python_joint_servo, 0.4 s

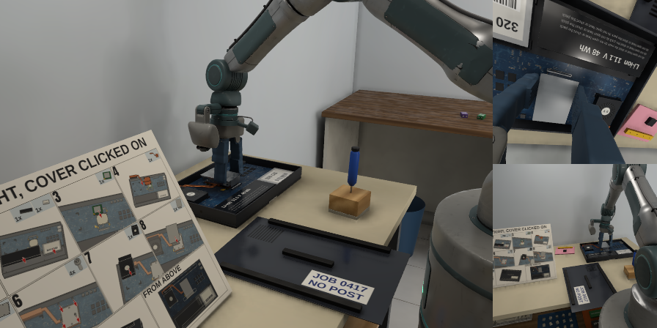R joints 7 51 80 11 51 -15, 677 -38 46, -1 15 -99, -2 99 15, 58. Torso joints 161. Base. Camera 65 802 471, 51 -79 -35, -84 -54 -1
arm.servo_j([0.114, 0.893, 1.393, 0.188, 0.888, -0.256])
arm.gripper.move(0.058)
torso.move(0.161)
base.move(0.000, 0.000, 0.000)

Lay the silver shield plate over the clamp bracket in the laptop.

arm.servo_j([0.119, 0.894, 1.397, 0.193, 0.885, -0.269])
arm.gripper.move(0.054)
